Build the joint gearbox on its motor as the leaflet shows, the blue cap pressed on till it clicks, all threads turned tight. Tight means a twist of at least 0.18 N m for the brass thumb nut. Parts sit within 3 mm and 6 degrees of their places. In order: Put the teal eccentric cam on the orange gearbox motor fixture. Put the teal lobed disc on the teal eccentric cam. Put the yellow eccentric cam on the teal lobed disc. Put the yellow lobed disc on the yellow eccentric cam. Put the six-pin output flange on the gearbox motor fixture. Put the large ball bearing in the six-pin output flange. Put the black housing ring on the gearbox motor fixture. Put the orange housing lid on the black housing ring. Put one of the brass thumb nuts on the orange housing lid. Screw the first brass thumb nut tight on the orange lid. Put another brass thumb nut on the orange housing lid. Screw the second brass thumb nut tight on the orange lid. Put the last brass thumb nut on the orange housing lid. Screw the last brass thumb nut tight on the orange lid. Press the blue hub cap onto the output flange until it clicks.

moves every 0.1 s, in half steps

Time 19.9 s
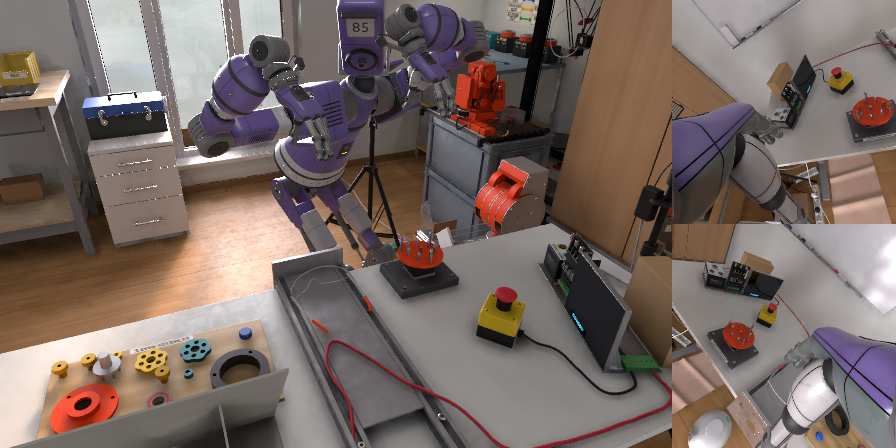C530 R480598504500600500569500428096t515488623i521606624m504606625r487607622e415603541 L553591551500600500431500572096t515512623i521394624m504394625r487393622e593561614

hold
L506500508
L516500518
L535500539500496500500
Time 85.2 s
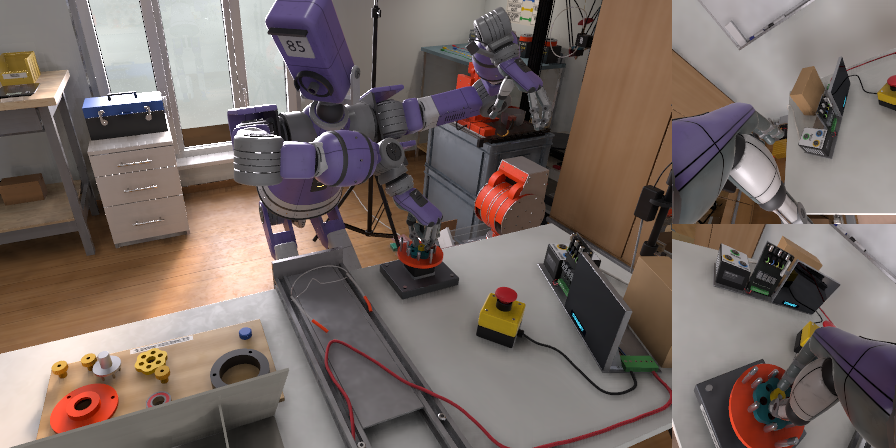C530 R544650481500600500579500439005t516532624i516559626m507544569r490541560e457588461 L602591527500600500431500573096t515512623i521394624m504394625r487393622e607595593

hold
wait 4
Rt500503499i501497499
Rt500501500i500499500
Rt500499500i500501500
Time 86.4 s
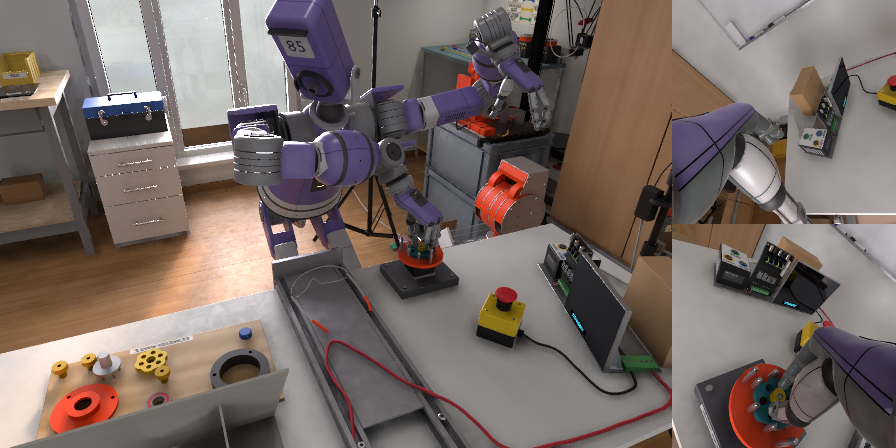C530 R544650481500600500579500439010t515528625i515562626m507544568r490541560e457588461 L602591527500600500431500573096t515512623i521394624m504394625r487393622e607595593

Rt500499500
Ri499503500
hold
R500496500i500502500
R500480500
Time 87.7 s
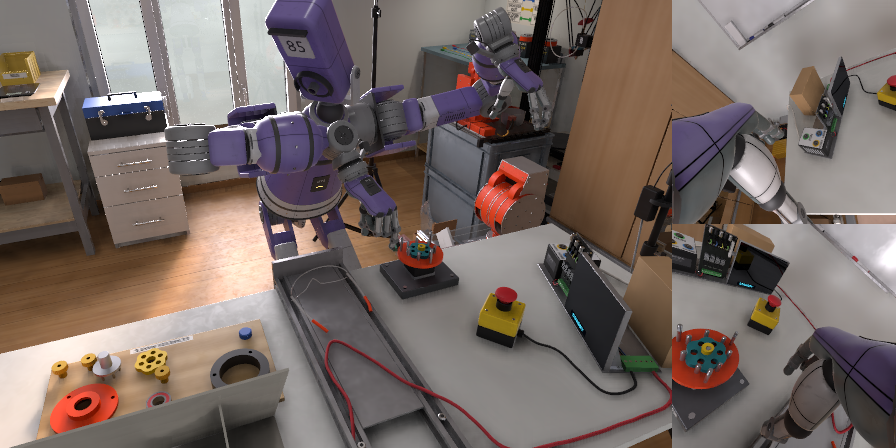C530 R513636466501600500567500426042t515508625i515586626m506544574r490540566e423584464 L602591526500600500431500573096t515512623i521394624m504394625r487393622e607595593

R377502439500534503500e385524538
R377502439500536503500e393528545
R374502438501540502500e401534551
R378500440500540500500e412534556
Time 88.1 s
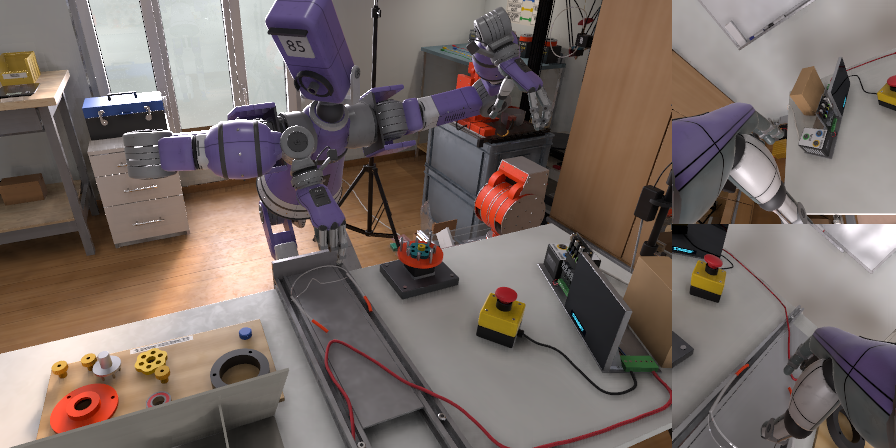C530 R488636454500600500546500411042t515508625i515586626m506544574r490540566e400590474 L602591527500600500431500573096t515512623i521394624m504394625r487393622e607595593

R377500439498542501500e417534559
R375500437498542501500e430534559
R378500440501540502500e443536554
R374500438501540502500e448540553
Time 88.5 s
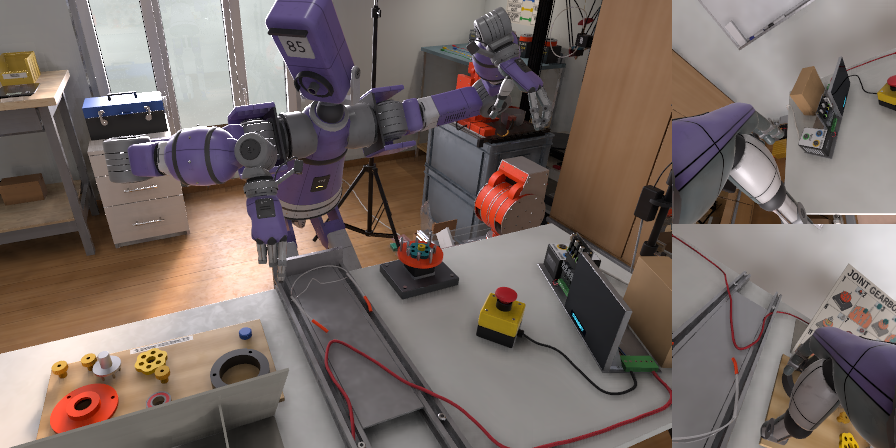C530 R462636441501600500518500402042t515508625i515586626m506544574r490540566e384597486 L602591527500600500431500573096t515512623i521394624m504394625r487393622e607595593

R378500440498538501500e458532550
R377500439498536501500
R377500439498534501500
R375500440500532503500
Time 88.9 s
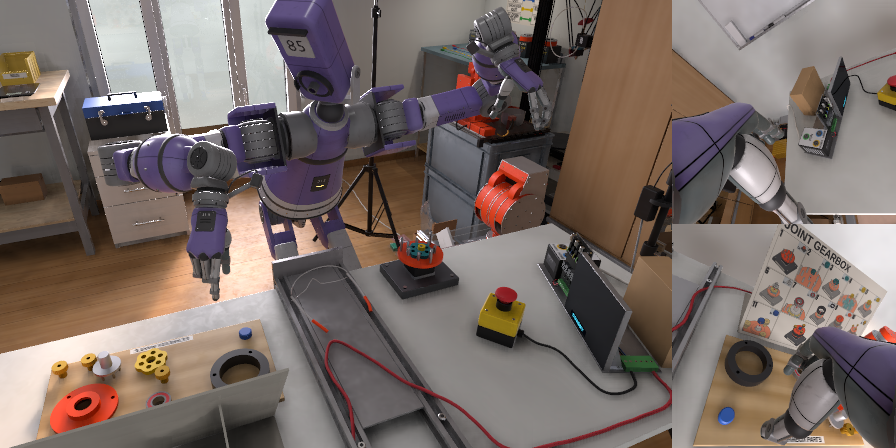C530 R436636429501600500492500400042t515508625i515586626m506544574r490540566e377603496 L602591527500600500431500573096t515512623i521394624m504394625r487393622e607595593

R379506442498528501500
R384528441498524501500
R401554450498516501500
R430582465498508501500
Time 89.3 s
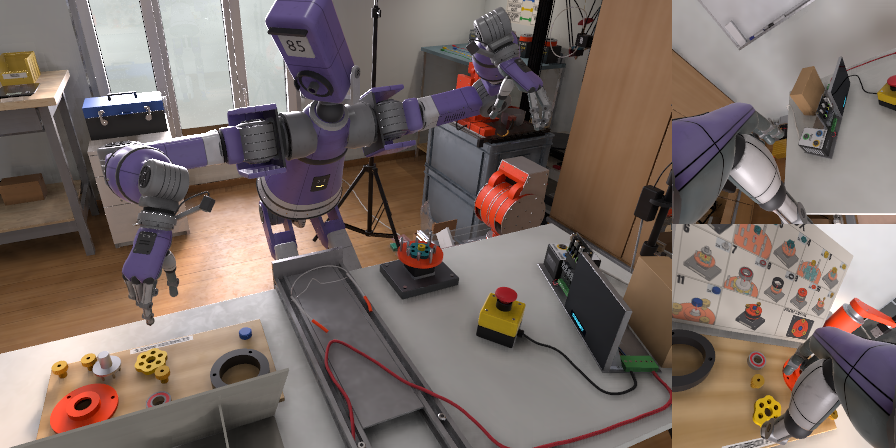C530 R412642418500600500475500403042t515508625i515586626m506544574r490540566e374606502 L602591527500600500431500573096t515512623i521394624m504394625r487393622e607595593

R461596479
R485594491
R498576497500500500500
R503550500
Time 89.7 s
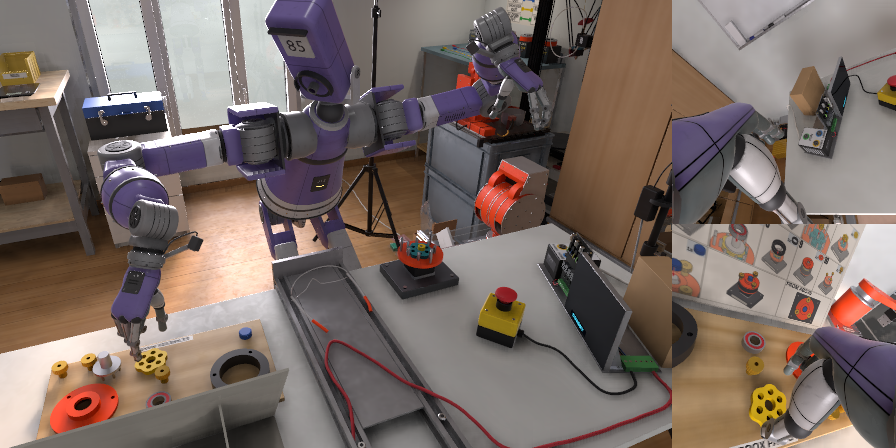C530 R407660415500600500474500403042t515508625i515586626m506544574r490540566e373607503 L602591527500600500431500573096t515512623i521394624m504394625r487393622e607595593

R503532500
hold
hold
hold
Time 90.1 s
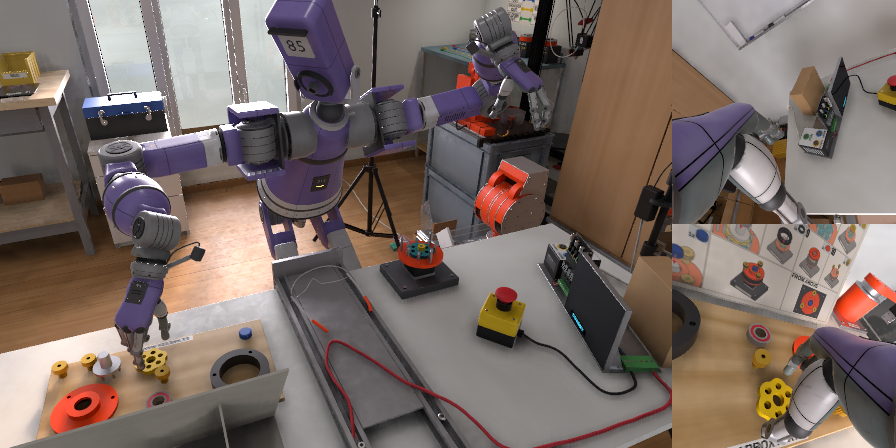C530 R407664415500600500474500403042t515508625i515586626m506544574r490540566e373607503 L602591527500600500431500573096t515512623i521394624m504394625r487393622e607595593

hold
R499508493
R499518488
R498520491
R498516497
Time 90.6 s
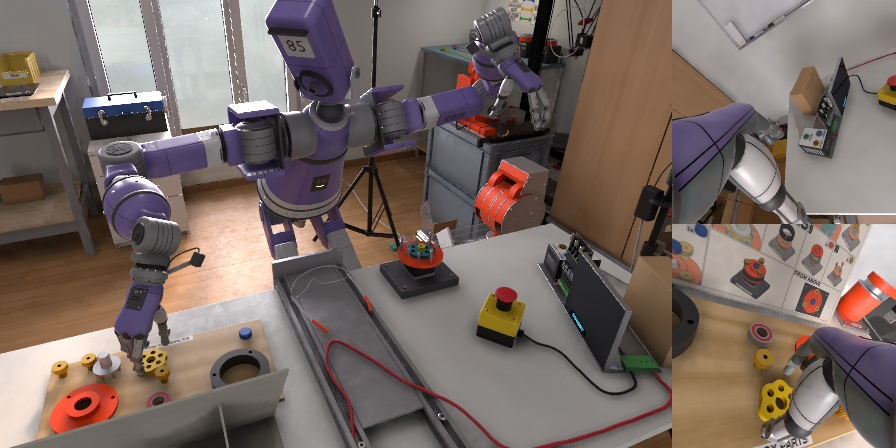C530 R407666413500600500474500403042t515508625i515586626m506544574r490540566e374607501 L602591526500600500431500573096t515512623i521394624m504394625r487393622e607595593

R499512498
R500512500
R500508500
R500506500
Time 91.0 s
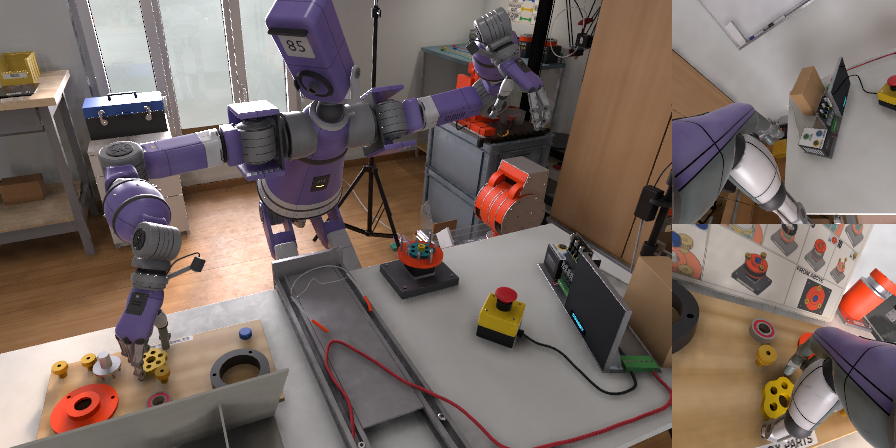C530 R407669413500600500474500403042t515508625i515586626m506544574r490540566e374608501 L602591527500600500431500573096t515512623i521394624m504394625r487393622e607595593

hold
hold
Rt500502500i500499500
Rt500508500i500493500
Rt500511500i500489500
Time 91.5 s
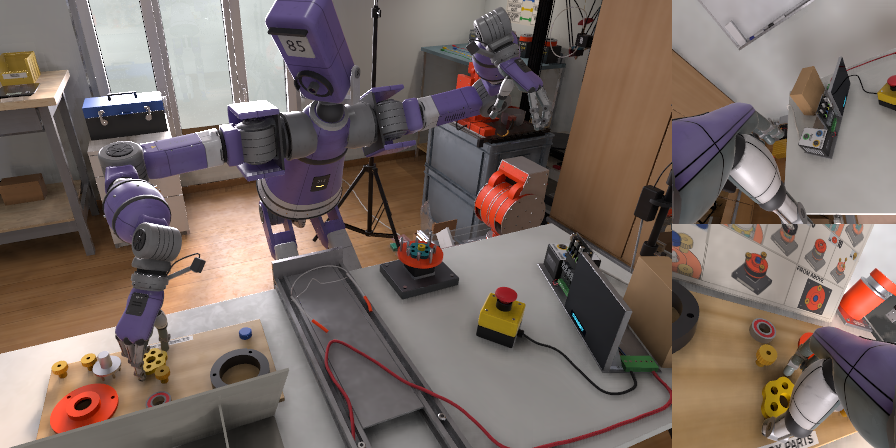C530 R407669413500600500474500403037t515512625i515583626m506544574r490540566e374608501 L602591527500600500431500573096t515512623i521394624m504394625r487393622e607595593

Rt500510500i500489500
Rt500505500
Rt500501499i501496499
Rt500505499i501492499m500500497r500500497
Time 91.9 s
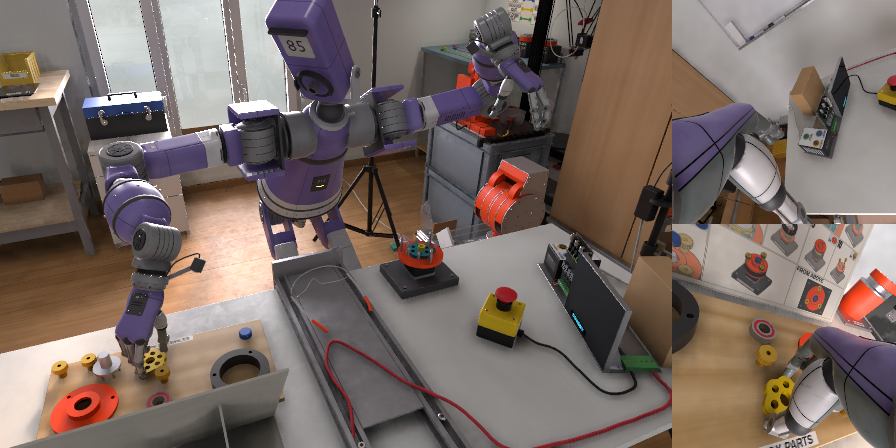C530 R406669413500600500474500403033t515514625i515580626m506544574r490540566e374608501 L602591527500600500431500573096t515512623i521394624m504394625r487393622e607595593

Rt500508499i501490499
Rt501511499i501489499m500500497r500500497
Rm500500497r500500497
Ri501489499m501500497
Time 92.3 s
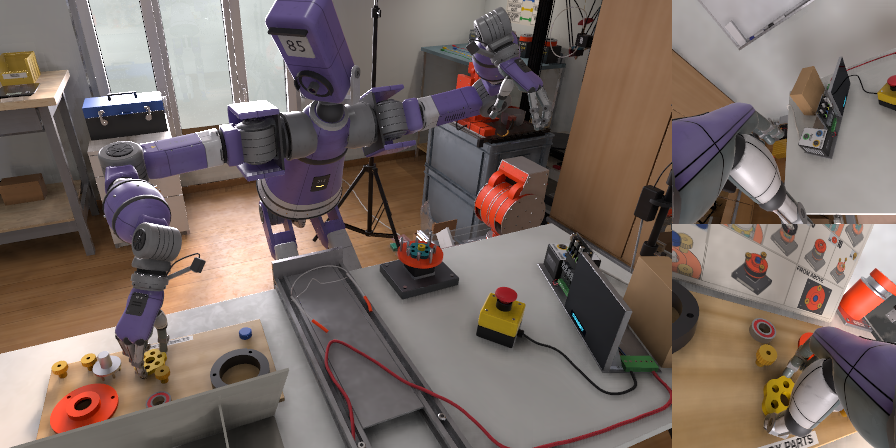C530 R406669413500600500474500403032t515515624i515580625m506544570r490541562e374608501 L602591527500600500431500573096t515512623i521394624m504394625r487393622e607595593

Rm501500497r500500497
Rm500500497r500501497
R500498500
R500484500m500500497r500501497
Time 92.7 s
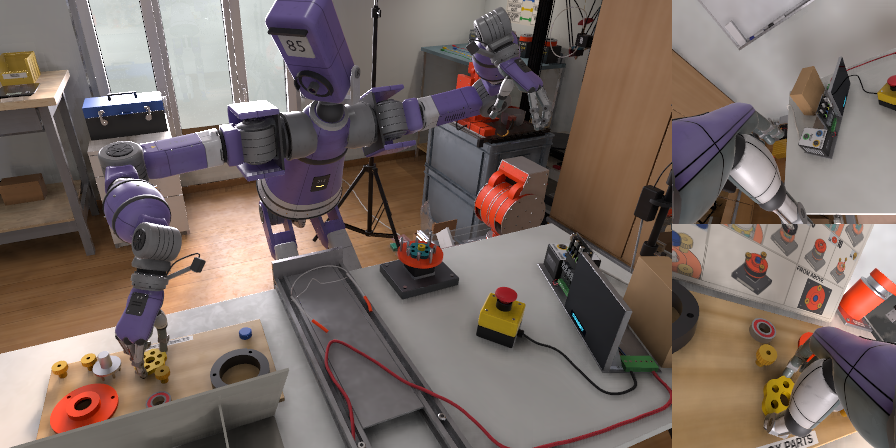C530 R406669413500600500474500403032t515515624i515579625m506544566r490541558e374608501 L602591527500600500431500573096t515512623i521394624m504394625r487393622e607595593

R500464500
R501432502m500500497r500501498
R504402502
R516386508
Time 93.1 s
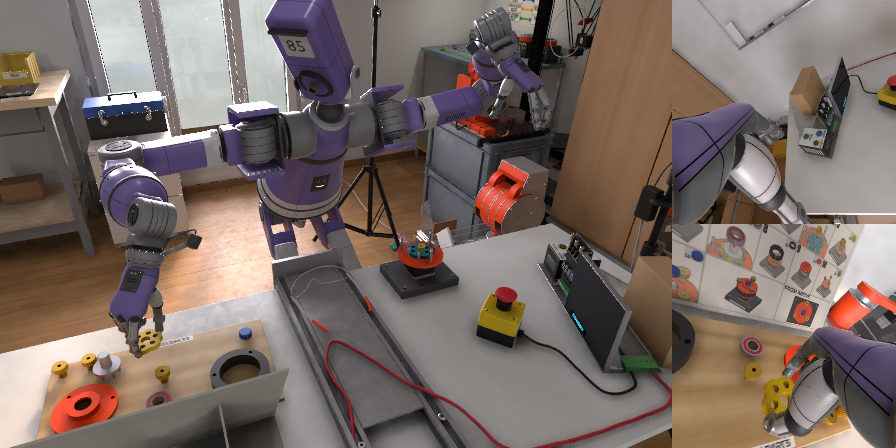C530 R407653414500600500474500403032t516515624i515579625m506544563r490542556e373607502 L602591527500600500431500572096t515512623i521394624m504394625r487393622e607595593

R533384517500496500500m500501499r500501500
R564406531500480500500
R591438546501464502500
R608470555501448502500
